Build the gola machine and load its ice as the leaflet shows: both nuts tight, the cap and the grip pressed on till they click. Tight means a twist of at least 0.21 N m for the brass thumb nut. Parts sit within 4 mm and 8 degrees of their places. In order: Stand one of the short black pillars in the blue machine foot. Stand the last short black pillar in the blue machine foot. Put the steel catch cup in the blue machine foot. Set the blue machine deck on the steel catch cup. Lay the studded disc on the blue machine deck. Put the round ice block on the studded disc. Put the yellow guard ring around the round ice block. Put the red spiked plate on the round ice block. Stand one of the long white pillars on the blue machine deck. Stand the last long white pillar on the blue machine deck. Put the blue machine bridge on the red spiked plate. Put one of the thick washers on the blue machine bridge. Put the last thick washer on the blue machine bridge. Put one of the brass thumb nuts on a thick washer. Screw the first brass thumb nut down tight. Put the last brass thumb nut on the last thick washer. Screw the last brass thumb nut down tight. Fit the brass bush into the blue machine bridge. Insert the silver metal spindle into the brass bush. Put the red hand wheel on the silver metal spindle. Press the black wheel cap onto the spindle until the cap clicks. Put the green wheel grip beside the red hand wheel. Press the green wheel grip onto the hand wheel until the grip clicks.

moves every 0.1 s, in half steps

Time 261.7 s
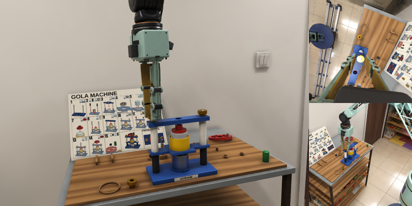C510 R495539425500600499451500587040e531376345

R500500500502420501500
R500500500500420500500
R500500500500420500500
R500500500500420500500
R500500500500420500500
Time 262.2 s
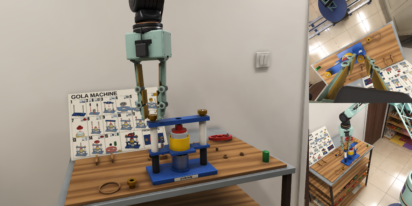C510 R495539425500600500405500530040e531376345

R499500502500420500500
R500500500500436500500
R501500498500468500500
R500500500500492500500
hold
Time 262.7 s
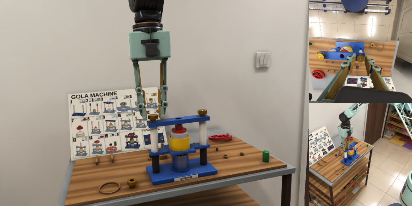C510 R495539426500600500401500485040e531376345

R500500500500500500481
hold
hold
hold
hold
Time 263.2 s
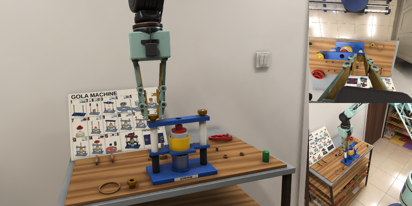C510 R495539426500600500401500485031e531376345

hold
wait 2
R500498500500534500500
R500500500500568500500
R500500500500582500500
R500500500500582500500
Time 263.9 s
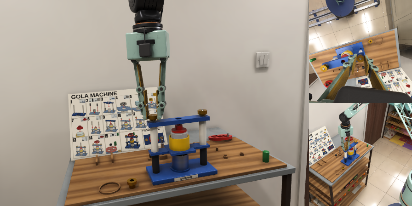C510 R495539426500600500403500525030e531376345

R500500500500580500500
R500500500500580500500
R500500500500580500500
R500500500500580500500
R500500500500580500500
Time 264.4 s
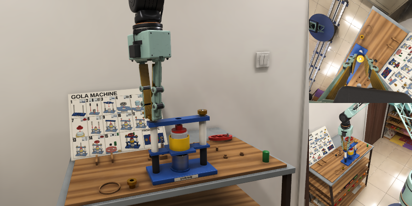C510 R495539426500600500447500585030e531376345

R500500500500580500500
R500500500500580500500
R500500500500580500500
R501500498500580500500
R501500498500580500500
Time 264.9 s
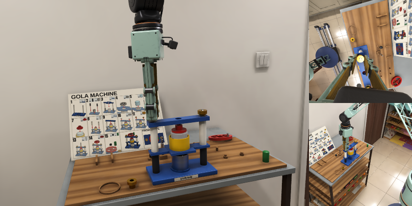C510 R495539426500600500520500598030e531376345

R501500498500580500500
R501500498498580499500
R501500498498580499500
R501500498500580500500
R501500498500582500500
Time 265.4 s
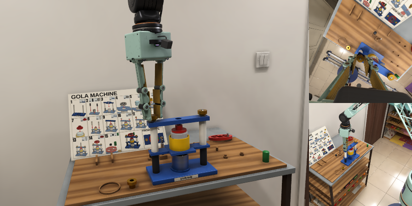C510 R495539426500600500582500557030e531376345

R501500498499582502500
R501500498497580501500
R501500498500580500500
R501500498500580500500
R499500497500580500500
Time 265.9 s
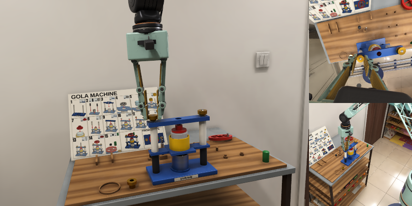C510 R495539426500600501599500484030e531376344

R500500500497580501500
R501500498499580502500
R501500498499580502500
R499500497500580500500
R498500499500580500500
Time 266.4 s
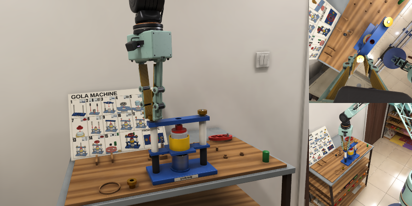C510 R495539426500600500560500420030e531376345

R498500499500580500500
R500500500500580500500
R500500500500580500500
R500500500499580502500
R498500499499580502500
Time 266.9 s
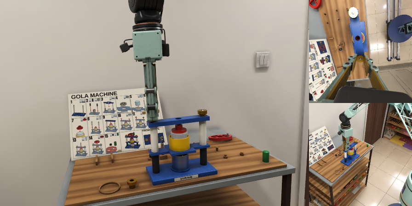C510 R495539426500600500489500401030e531376345

R498500499500580500500
R498500499498580499500
R500500500498580499500
R500500500499570502510
R500500500501540503500
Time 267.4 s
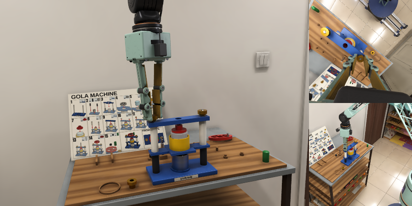C510 R495539426500600500425500434033e531377345

hold
R500498500500500500500
R500500500500488500500
R500500500500458500500
R500500500500432500500
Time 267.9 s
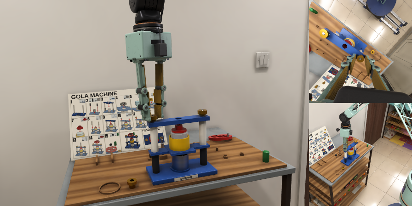C510 R495539426499600500426500433040e531376345

R500500500500420500500
R500500500500418500500
R500500500500420500500
R500500500500420500500
R500500500500420500500
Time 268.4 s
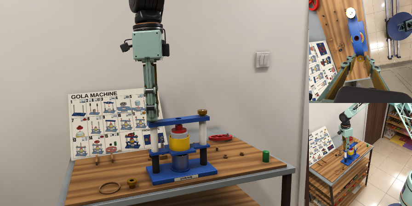C510 R495539426500600500499500400040e531376345

R500500500500420500500
R500500500500420500500
R500500500500420500500
R500500500500420500500
R500500500500420500500
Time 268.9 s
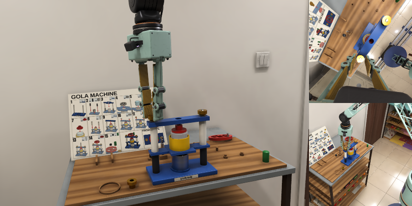C510 R495539426500600500563500422040e531376345

R500500500502420501500
R500500500502420501500
R501500498500420500500
R500500500500420500500
R500500500500420500500
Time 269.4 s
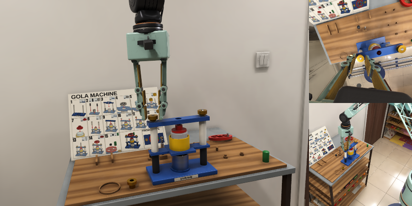C510 R495539426499600500600501495040e531376345

R500500500500420500500
R500500500500420500500
R500500500500420500500
R500500500500420500500
R500500500500420500500
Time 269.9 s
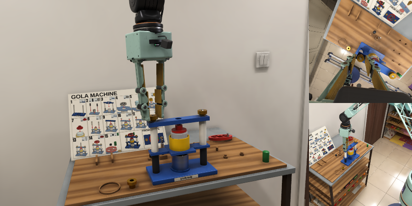C510 R495539425499600500576501565040e531376345

R500500500500420500500
R500500500500420500500
R500500500502420501500
R500500500502420501500
R500500500500420500500
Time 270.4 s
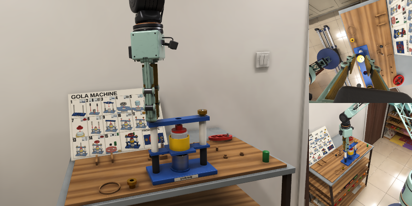C510 R495539425499600500510500599040e531376345

R500500500501420498500
R500502500500420500500
R501498498500420500500
R499500502500420500500
R498500499500422500500
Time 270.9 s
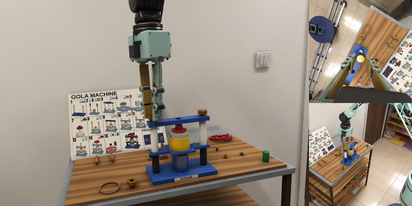C510 R495539426500600500438500579040e531376345

R500500500500420500500
R502500501500420500500
R500500500500420500500
R500500500502420501500
R500500500502420501500
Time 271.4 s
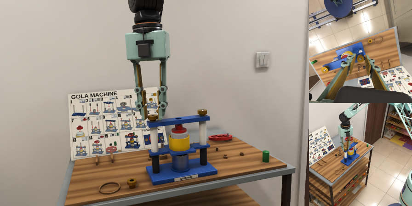C510 R495539426500600500401500515040e531376345

R500500500500436500500
R500500500500468500500
R500500500500492500500
hold
R500500500500502500460
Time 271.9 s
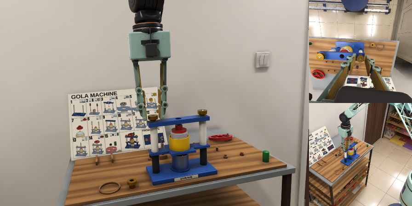C510 R495539425500600500401500485040e531376344

hold
hold
hold
hold
hold
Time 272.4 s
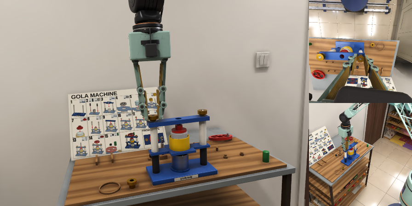C510 R495539426500600500401500486030e531376345

hold
hold
R500500500500532500500
R500500500500566500500
R500500500500580500500
R500500500500580500500
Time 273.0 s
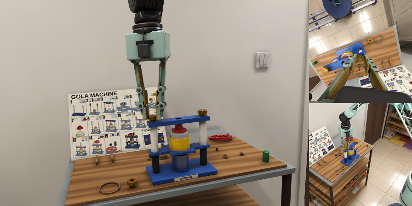C510 R495539426500600500405500532030e531376345

R500500500500580500500
R500500500499578502500
R500500500499578502500
R500500500500580500500
R500500500500580500500
